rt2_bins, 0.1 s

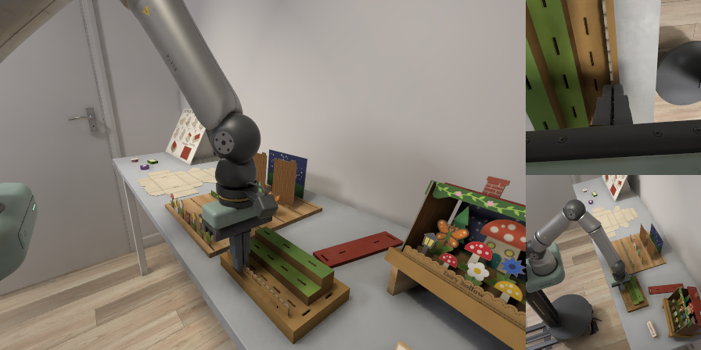R 442 -265 32, 0 0 -100, -100 0 0, 1. Base. Camera 251 -586 315, 58 76 -30, 80 -61 -1

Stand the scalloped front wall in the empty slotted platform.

0 128 128 127 128 128 128 255 128 128 128
